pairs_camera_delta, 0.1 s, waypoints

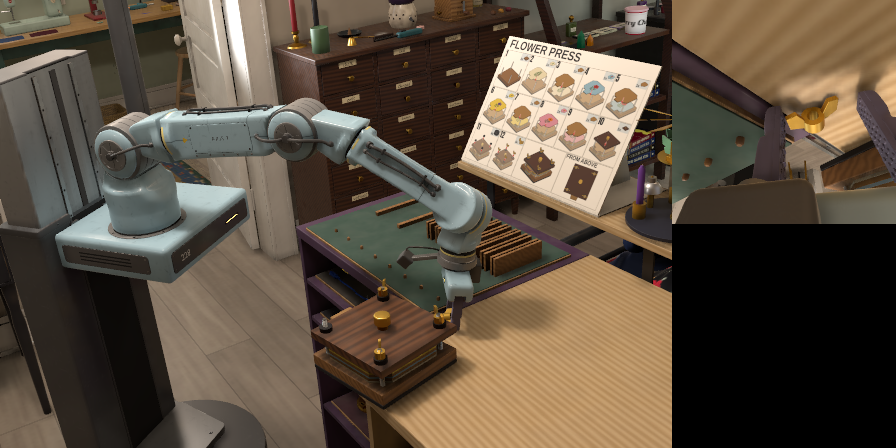R 211 151 1449, -3 91 42, -2 42 -91, 52. Base. Camera 788, -10 -90 -42

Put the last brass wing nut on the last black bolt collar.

position x=+0 y=+4 z=+2 rotation rx=+0.1 ry=+0.7 rz=+0.4 | base forward=+0 left=+0 turn_left=+0.0
